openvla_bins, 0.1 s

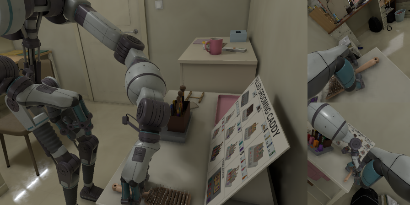R -209 84 585, 29 87 40, 95 -22 -22, 13, tips 21 34 153, 23 82 155, 9 55 93. L -46 278 635, 7 90 43, 35 -43 83, 19, tips 24 -31 133, 26 -86 135, 8 -54 93. Base. Camera 528, -7 -90 -44

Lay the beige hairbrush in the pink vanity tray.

128 128 128 128 128 128 29 128 128 128 128 128 128 128 128 128 128 129 128 128 128 128 41 128 128 128 128 128 128 128 128 128 128 128 128
